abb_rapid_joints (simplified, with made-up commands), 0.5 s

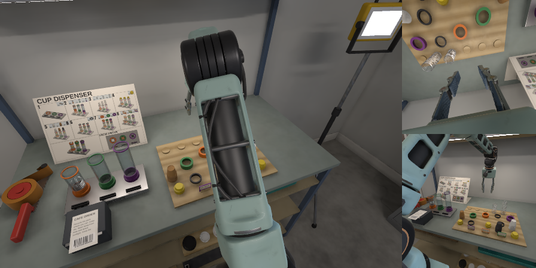R joints 4 42 -17 68 19 60 -28, 685 -136 219, 24 2 -97, -8 100 0, 55. Torso joints 396. Base. Camera -1 104 691, 71 -27 -65, -36 -93 0
MoveAbsJ [3.8,42.0,-17.1,67.6,18.7,59.6,-27.9], v10, fine, tool0;
g_MoveTo 54.7;
Set_torso [396.2];
Set_base [0.0,0.0,0.0];

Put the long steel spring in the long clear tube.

MoveAbsJ [15.3,49.2,-17.2,57.3,22.5,62.9,-37.9], v300, fine, tool0;
Set_base [-0.1,0.0,0.0];
